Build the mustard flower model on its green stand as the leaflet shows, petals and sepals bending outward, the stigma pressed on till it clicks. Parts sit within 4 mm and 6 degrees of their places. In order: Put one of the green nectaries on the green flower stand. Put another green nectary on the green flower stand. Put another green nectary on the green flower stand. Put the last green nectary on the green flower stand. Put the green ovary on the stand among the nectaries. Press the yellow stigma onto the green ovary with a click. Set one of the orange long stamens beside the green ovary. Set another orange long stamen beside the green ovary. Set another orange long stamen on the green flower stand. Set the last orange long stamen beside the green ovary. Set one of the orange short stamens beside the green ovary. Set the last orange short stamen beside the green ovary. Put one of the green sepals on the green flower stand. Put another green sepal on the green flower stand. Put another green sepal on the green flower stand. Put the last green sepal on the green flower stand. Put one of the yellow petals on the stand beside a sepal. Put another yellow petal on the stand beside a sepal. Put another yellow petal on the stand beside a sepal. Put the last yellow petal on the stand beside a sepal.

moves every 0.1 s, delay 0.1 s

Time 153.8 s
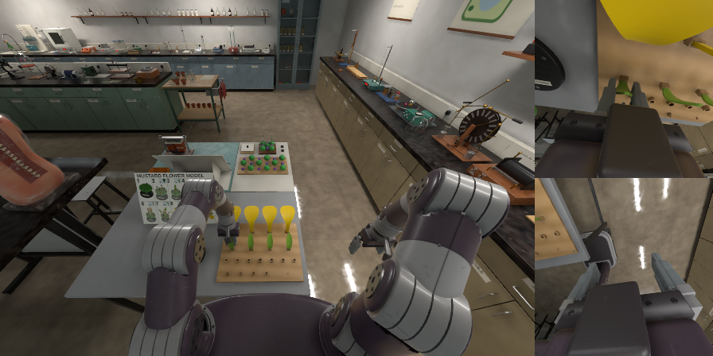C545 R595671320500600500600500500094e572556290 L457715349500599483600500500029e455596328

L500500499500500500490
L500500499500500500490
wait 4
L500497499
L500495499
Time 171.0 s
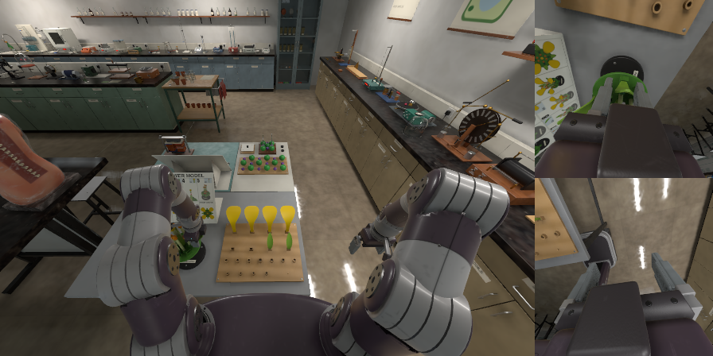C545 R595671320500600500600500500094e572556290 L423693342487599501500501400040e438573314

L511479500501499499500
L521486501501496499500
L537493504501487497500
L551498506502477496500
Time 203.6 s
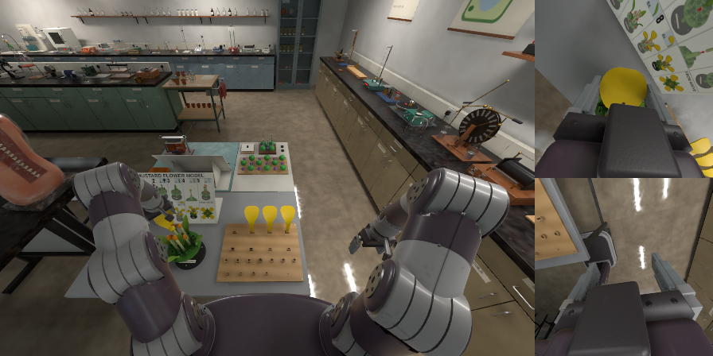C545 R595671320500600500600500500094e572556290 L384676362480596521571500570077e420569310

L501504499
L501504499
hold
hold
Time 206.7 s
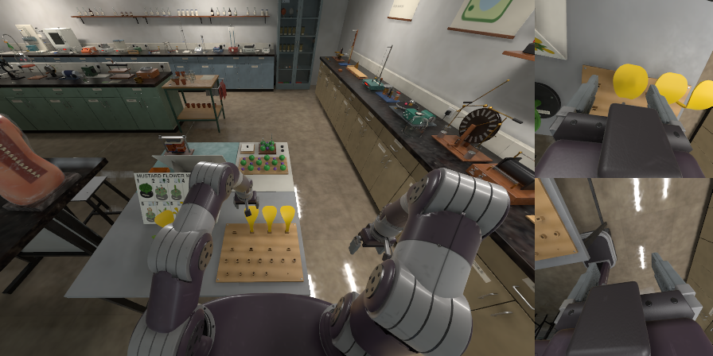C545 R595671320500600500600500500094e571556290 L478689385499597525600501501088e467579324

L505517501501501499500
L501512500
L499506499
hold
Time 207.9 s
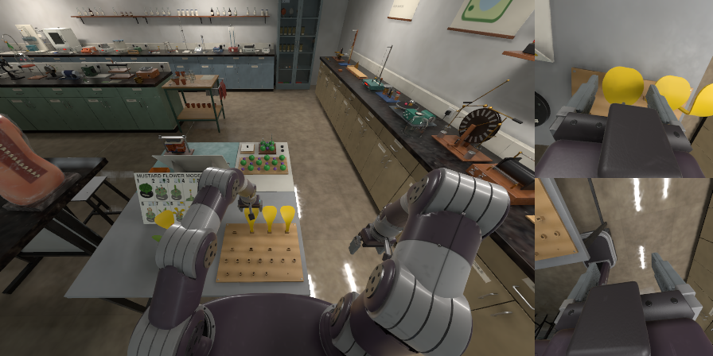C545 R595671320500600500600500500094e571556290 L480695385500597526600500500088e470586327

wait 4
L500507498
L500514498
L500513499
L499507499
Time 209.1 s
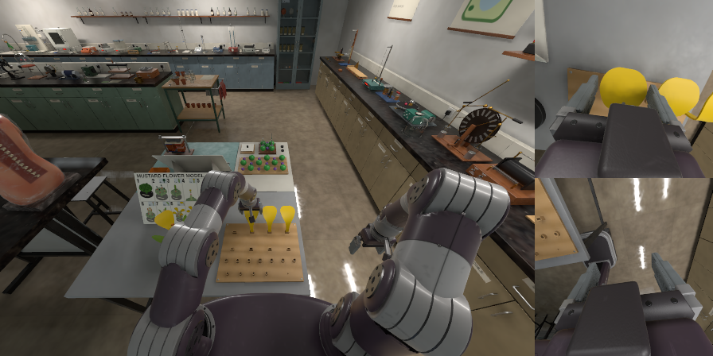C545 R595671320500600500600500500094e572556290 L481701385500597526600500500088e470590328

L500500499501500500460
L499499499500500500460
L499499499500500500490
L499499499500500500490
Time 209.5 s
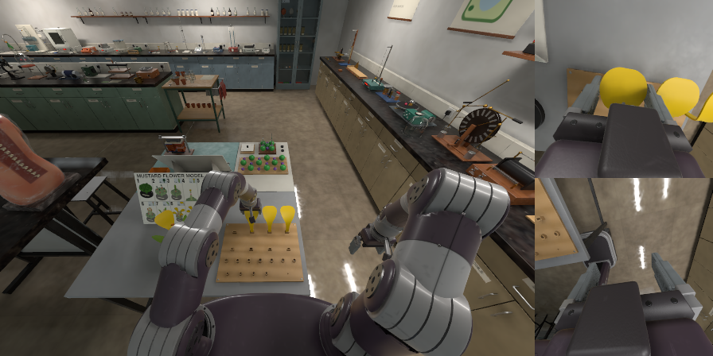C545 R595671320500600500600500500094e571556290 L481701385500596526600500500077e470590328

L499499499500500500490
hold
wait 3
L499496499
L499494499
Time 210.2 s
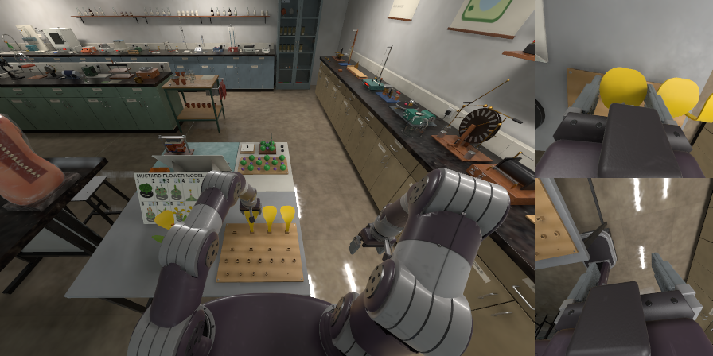C545 R595671320500600500600500500094e571556290 L481701385500596526600500500077e470590328

L499490499
L499487499
L499481499
L497474498500501500500
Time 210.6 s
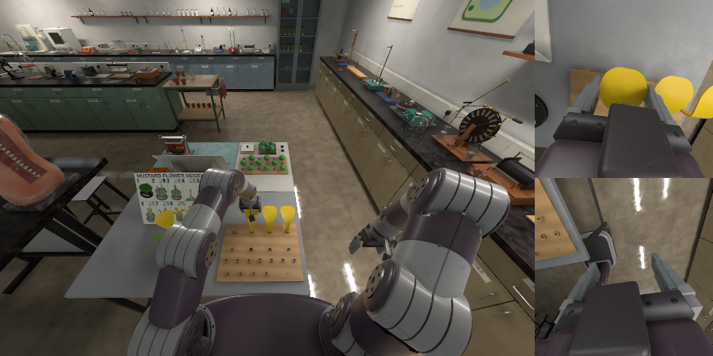C545 R595671320500600500600500500094e571556290 L481697385500596526600500500077e470587327

L488467496500504500500
L477463493500509500500
L463464489500516500500
L451467485500521500500
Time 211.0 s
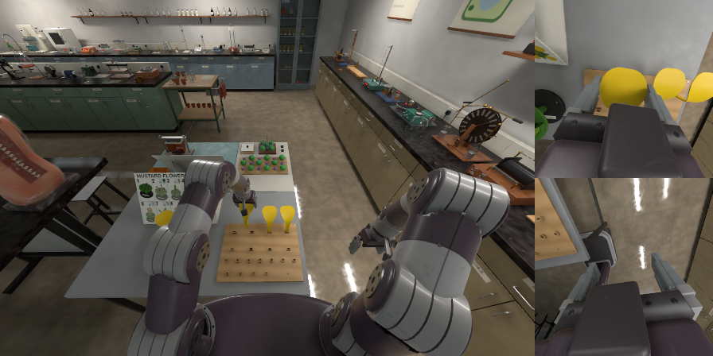C545 R595672320500600500600500500094e571556290 L474682383503596527599500490077e465577323

L444472482500525500500
L442478480500527500500
Re500500499 L442483478501527500500e460485486
L442487475501525500500
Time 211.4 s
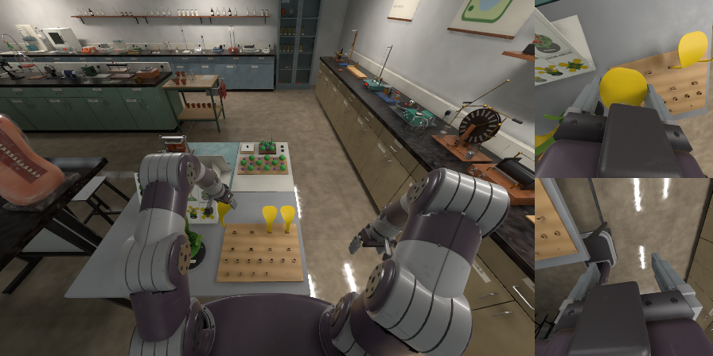C545 R595671320500600500600500500094e572556290 L451671377513596525589500454077e450566315

L443493472500522500500
L448498471500517500500
L461504474500510500500
L474508481
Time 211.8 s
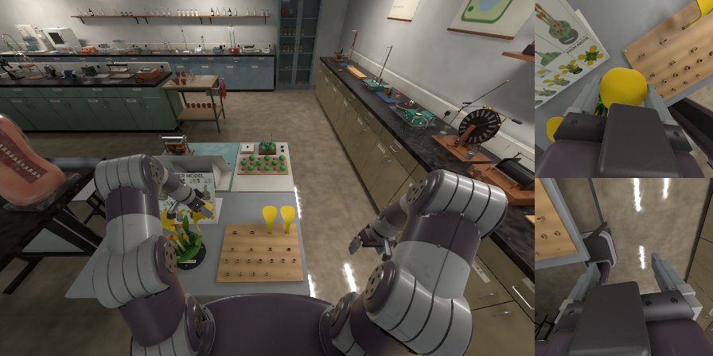C545 R595672320500600500600500500094e572557290 L429669366521595522572500431077e434563310

L487510489499501501500
L496509495
L500505498
hold
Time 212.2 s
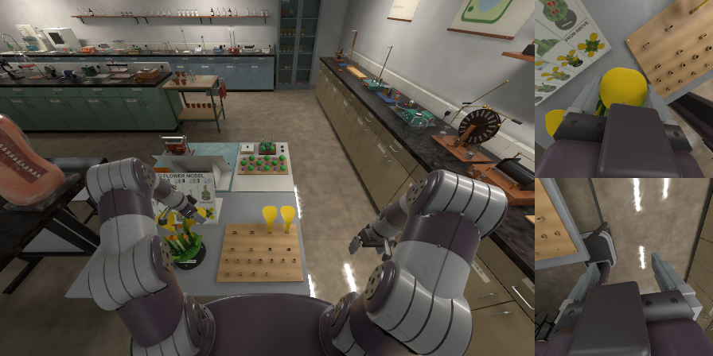C545 R595672320500600500600500500094e572557290 L424674362521596520571499429077e430565309

L500499499
hold
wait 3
L501499499
hold
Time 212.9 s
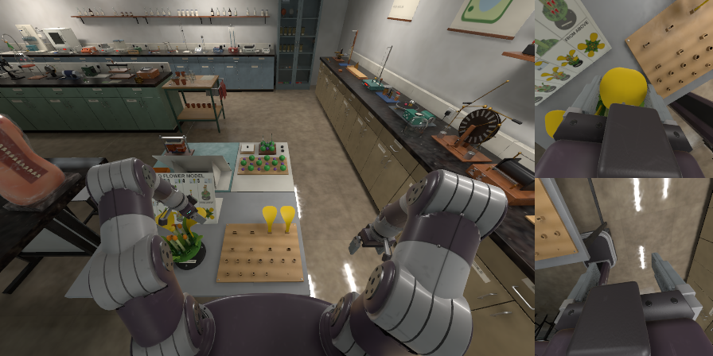C545 R595672320500600500600500500094e572557290 L424674362521596521571500429077e430565309

hold
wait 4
L500500499
L500501499
L500502499
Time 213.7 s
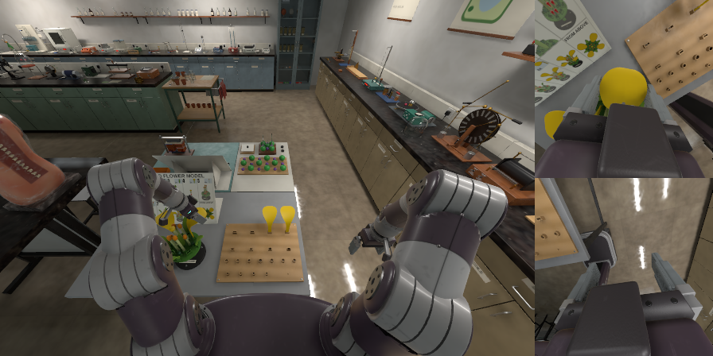C545 R595672320500600500600500500094e572557290 L424674362521596521571500429077e430565309

L500504499
L500505499
L500505499
L500504499
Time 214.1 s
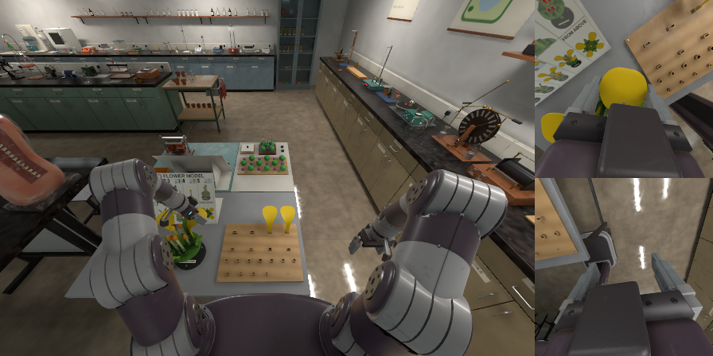C545 R595672320500600500600500500094e572557290 L424676362521596520571499430077e429566310

L500504499
L500505499
L500505499
L500503499
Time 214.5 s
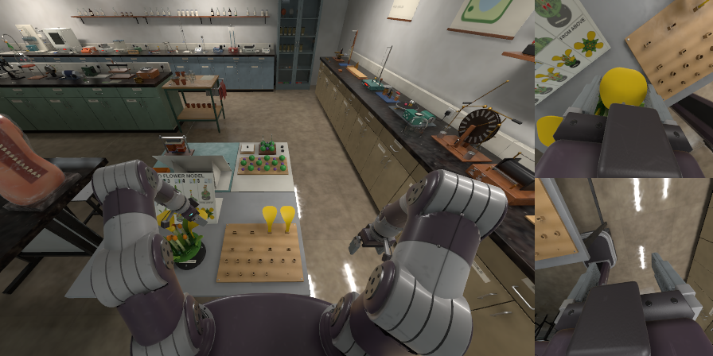C545 R595672320500600500600500500094e572557290 L425678362521596520571499429077e429568311

hold
hold
L500500499500500500511
hold
hold
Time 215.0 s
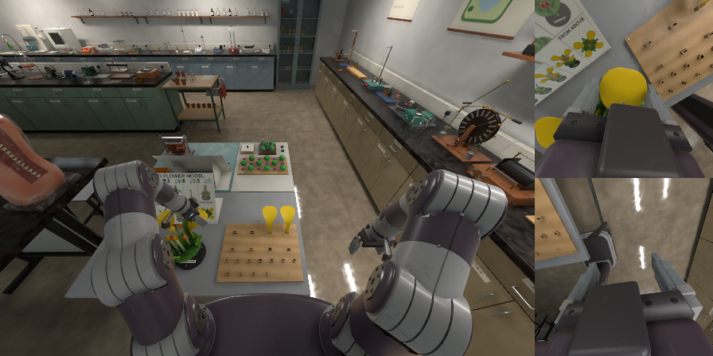C545 R595672320500600500600500500094e572557290 L425679362521596520571499430087e429569311

hold
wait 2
L500489499
L502480499
L511478502499499500500
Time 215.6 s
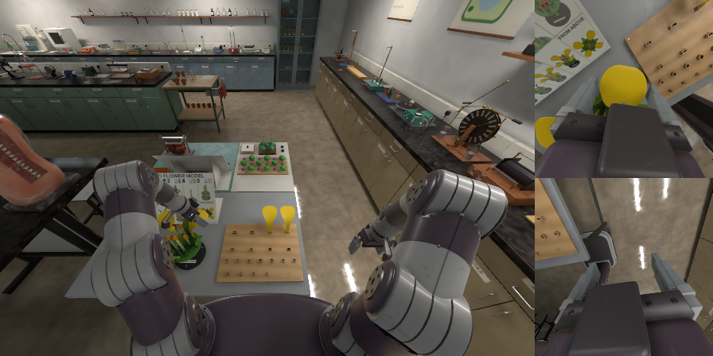C545 R595672320500600500600500500094e572557290 L425678362521596520571499430088e429568310

L523481506498497500500
L539488510497492500500
L552495514496488500500
L559501517496484501500
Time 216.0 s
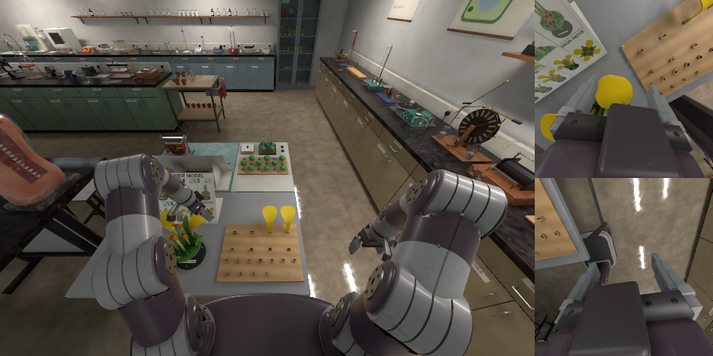C545 R595672321500600500600500500094e572557290 L437670366519596519577497436088e440562311

L560505517496482502500
L560508517498480502500
L559511517500479502500
L559513517501479502500
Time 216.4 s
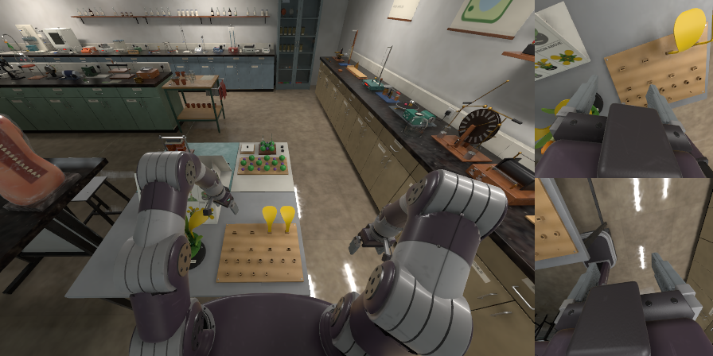C545 R595672320500600500600500500094e571557290 L459672372511598517590498456088e452564315

L559516517502479501500
L559518518504481500500
L557521517504483500500
L552524515504487499500
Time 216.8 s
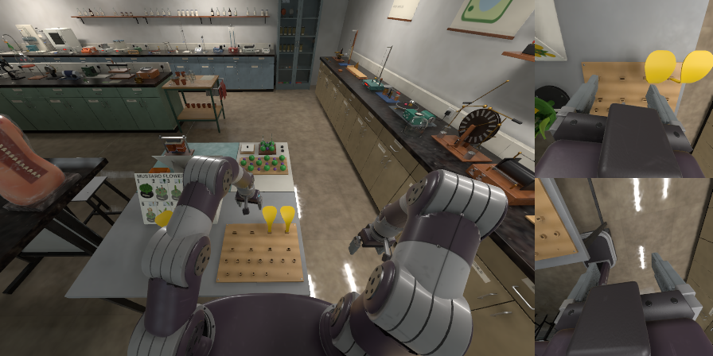C545 R595672320500600500600500500094e571557290 L487680380501597522599502488088e474576321

L545527513504491498500
L530527508
L514524504501499499500
L504517501
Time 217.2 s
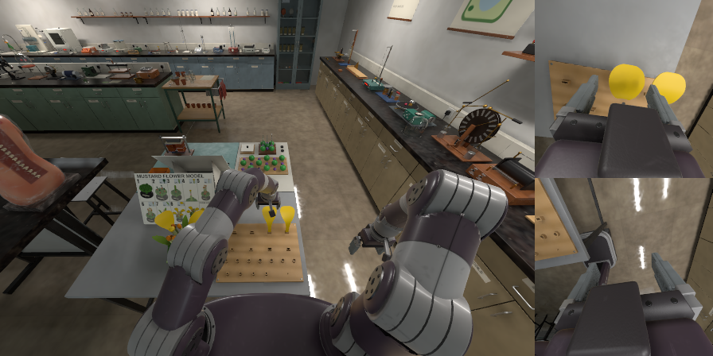C545 R594672320500600500600500500094e571557290 L504692385499597525600501500088e483589324

L500511500
L499505499
L499502499
hold
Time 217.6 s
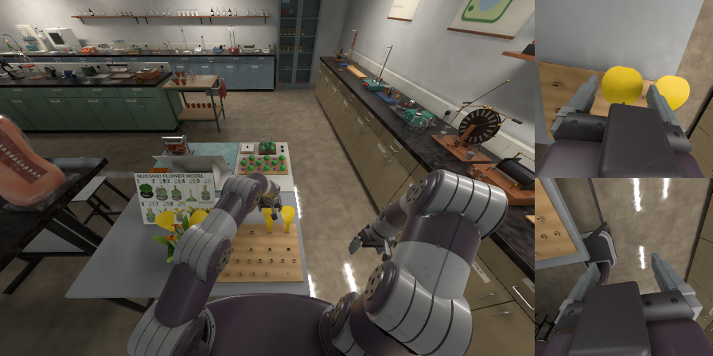C545 R595672320500600500600500500094e571557290 L505696385499597525600501500088e484592325

hold
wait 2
L498499499
hold
L498498499
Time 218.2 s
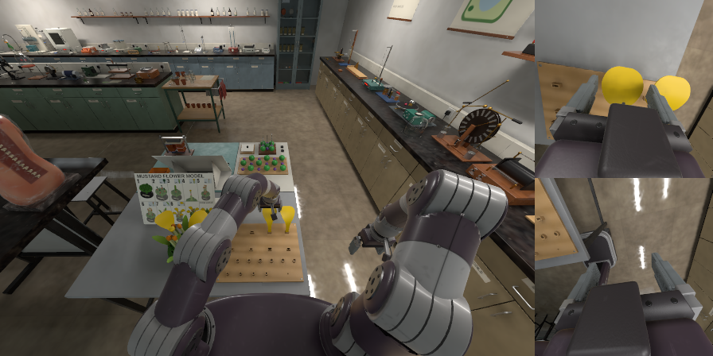C545 R595672320500600500600500500094e571557290 L504696385499597526600501500088e484592325

hold
hold
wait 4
L499507498
L499514498501500499500
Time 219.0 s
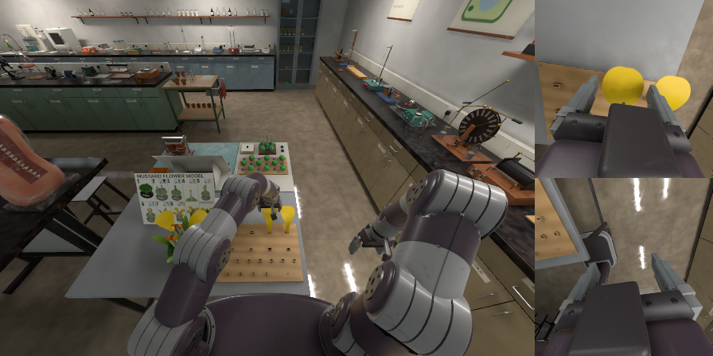C545 R595672320500600500600500500094e571557290 L504696385499597526600501500088e483592325

L499513499
L499508499
hold
hold
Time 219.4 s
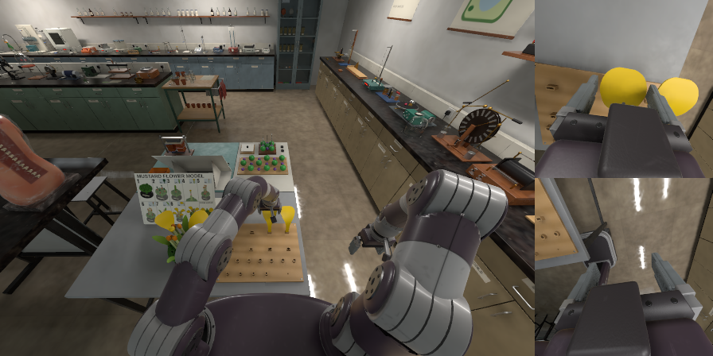C545 R595672320500600500600500500094e571557290 L504701385500596526600500500088e484595326

L499499499
L499499499500500500460
L499499499500500500460
L499499499500500500460
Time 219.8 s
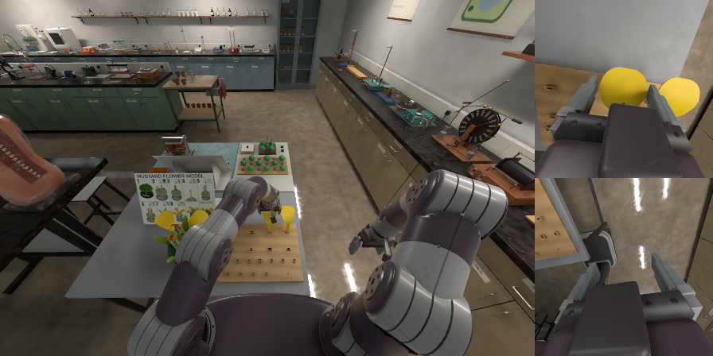C545 R595672320500600500600500500094e571557290 L504702385500596526600500500080e484596326

L499499499500500500490
L499499499500500500490
L499499499500500500490
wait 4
L499497499
L499494499
L499490499
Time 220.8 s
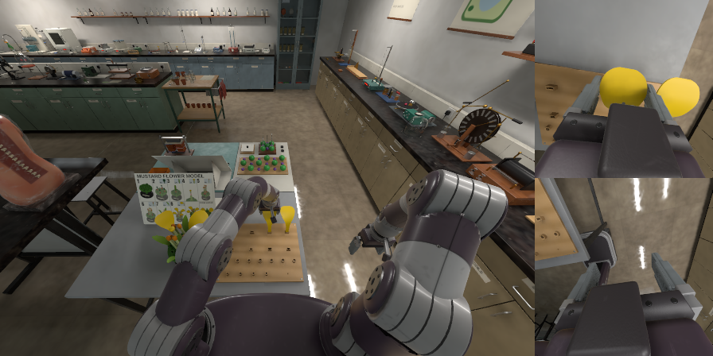C545 R595672320500600500600500500094e571557290 L504701385500597526600500500077e484596326

L499487499
L499480498
L497472497500499500500
L491462492500496500500
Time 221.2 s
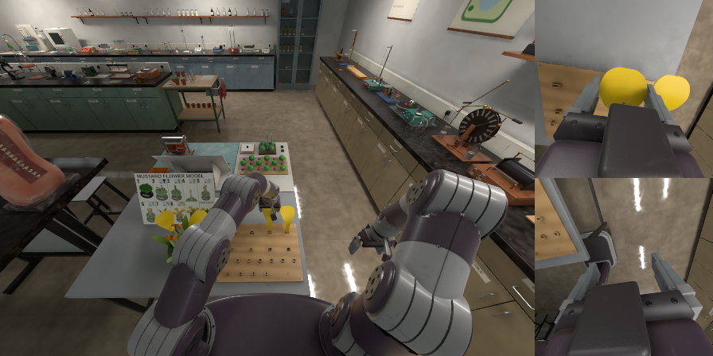C545 R595672320500600500600500500094e571557290 L504694385500596527600500500077e483591325

L482455485500492500500
L471454476499485500500
L463458469499479500500
L457463465499476501500
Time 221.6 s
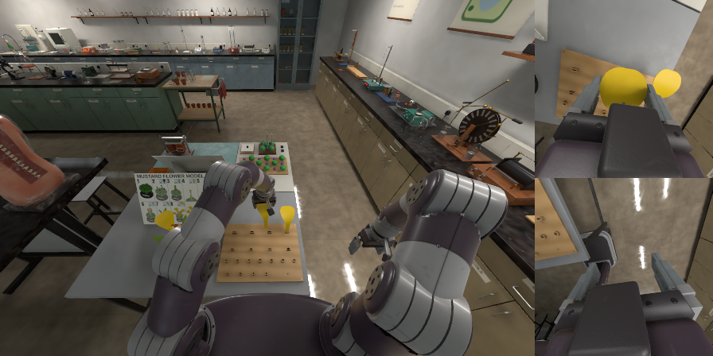C545 R595672320500600500600500500094e571557290 L495676378496596527599499516077e478574318

L453468462499473501500
L451472461499470501500
L450475460499468501500
L449478460499466501500
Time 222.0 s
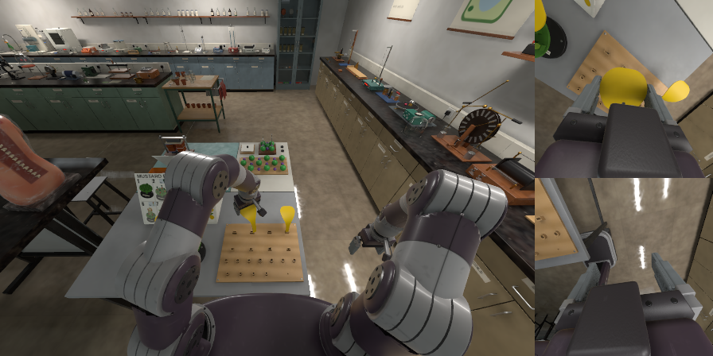C545 R595672320500600500600500500094e571557290 L476663363486596523584499554077e470558305

L447480459499465501500
L446482459499464501500
L446485459499463501500
L446487459499463501500
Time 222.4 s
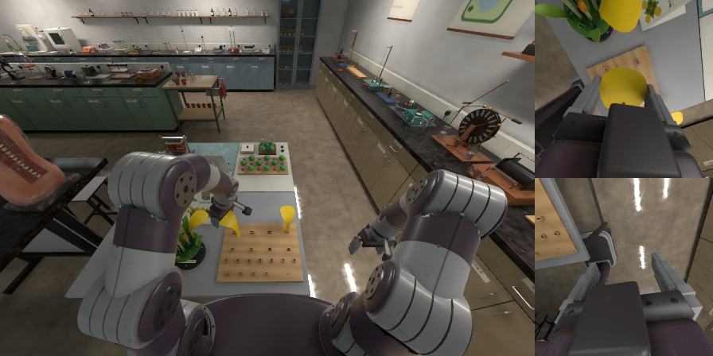C545 R595672321500600500600500500094e572557290 L454655346476596513546499589077e460549293

L446488459499463501500
L445490460499464501500
L444493461499465502500
L444496463499466502500
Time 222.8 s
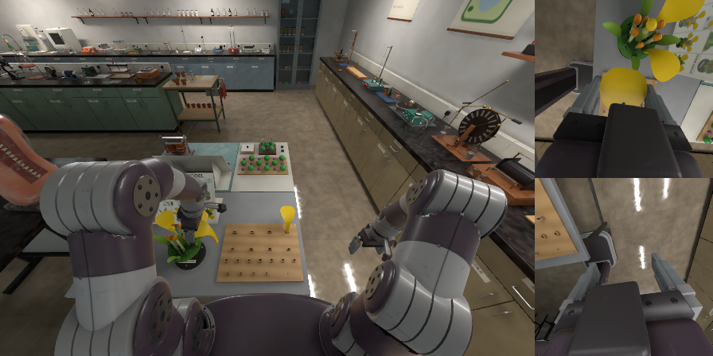C545 R595672321500600500600500500094e572557290 L431650330474596499495500600077e452545284

L443499465499468502500
L442504469499471502500
L441509473499473502500
L444517482499476501500
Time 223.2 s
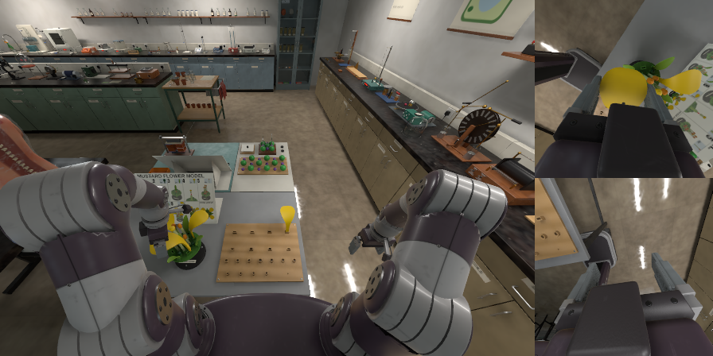C545 R595672321500600500600500500094e572557290 L407651316476596486452501587077e443545281

L449524492499480501500
L459532506499486502500
L470536516500492502500
L483532520
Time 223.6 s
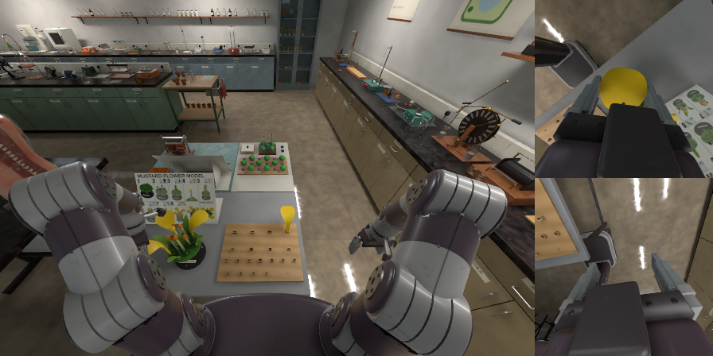C545 R595672321500600500600500500094e572557290 L388663316481596479430502572077e428553290

L492526518501499501500
L498518510
L500511502
L501505499
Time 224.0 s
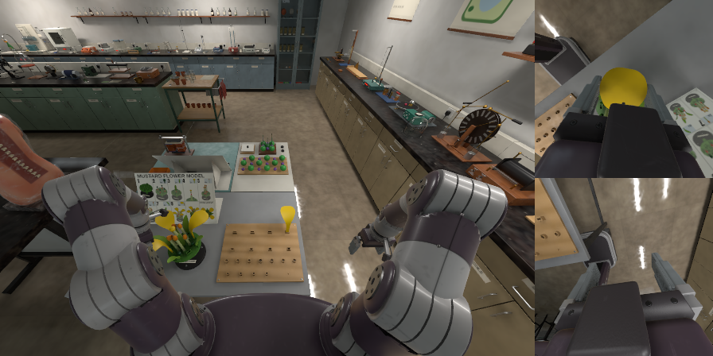C545 R595672320500600500600500500094e572557290 L384673321480596479429501570077e422563299

hold
hold
hold
hold
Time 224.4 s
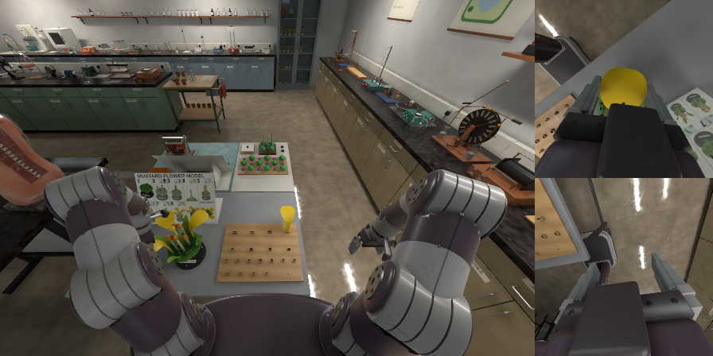C545 R595672321500600500600500500094e572557290 L384674322480596479429501571077e421564300

hold
L501500499
hold
hold
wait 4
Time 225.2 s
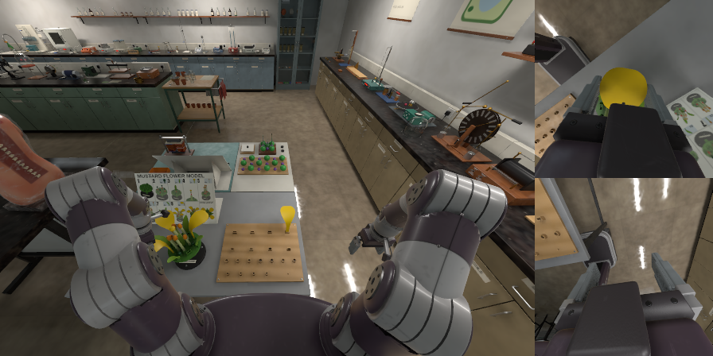C545 R595672321500600500600500500094e572557290 L384674322480596479429501571077e421564300

hold
L500500498
L500502498500500501500
L500503499
L501504499
L501505499
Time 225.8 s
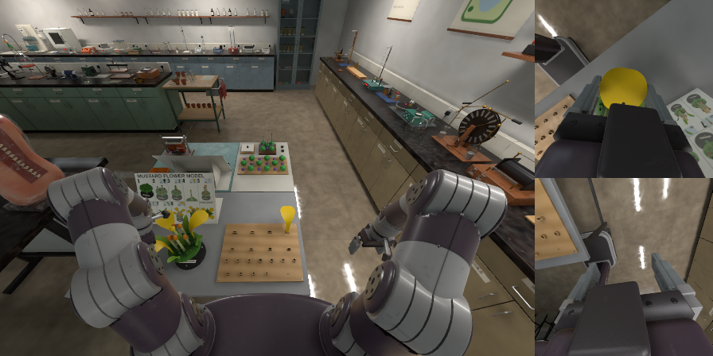C545 R595672321500600500600500500094e572557290 L384675322479596479429500570077e421564300

L500505499
L500504499
L501504498
L501504498
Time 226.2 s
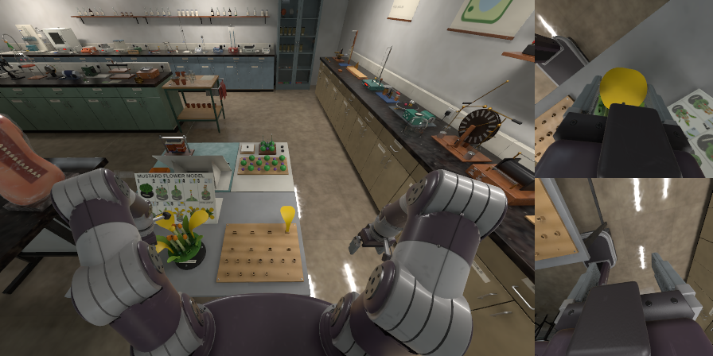C545 R595672321500600500600500500094e572557290 L384678322479596479429500570077e420566301

L500503499
L500501499
hold
hold
L501500499500500500511
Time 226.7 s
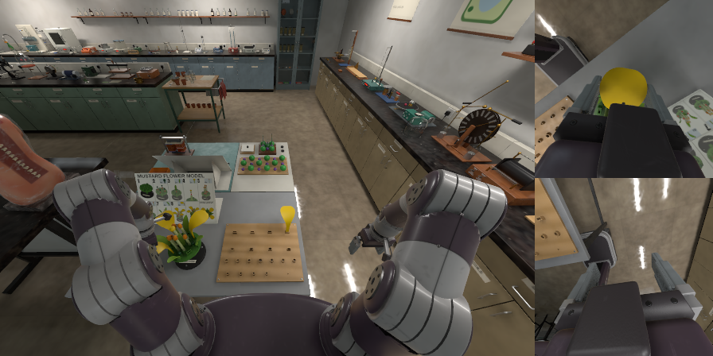C545 R595672321500600500600500500094e572557290 L384679322479596479429500571077e420567302

hold
hold
hold
hold
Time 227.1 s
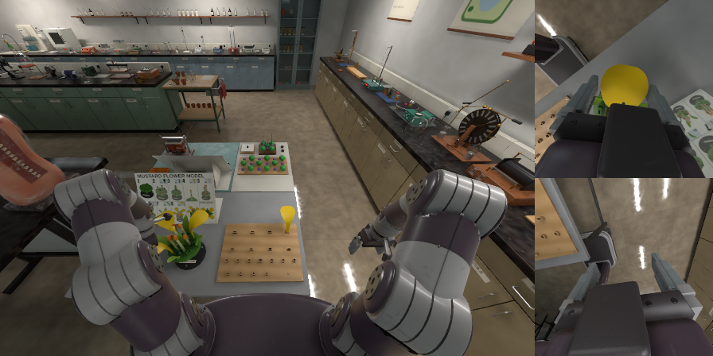C545 R595672321500600500600500500094e572557290 L385679322479596479429500571088e420567302

hold
L500487498
L502474499500501500500
L510465503501504500500
L521462508501508499500
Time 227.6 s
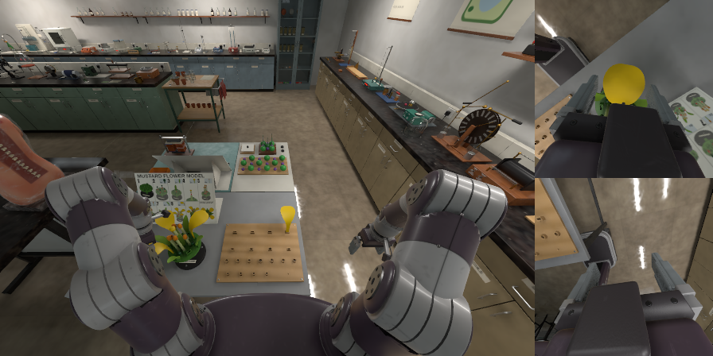C545 R595672320500600500600500500094e572557290 L385672322479596480430500572088e422563300

L535465516501514499500
L547473522501519499500
L555483526501523499500
L559491527501527499500
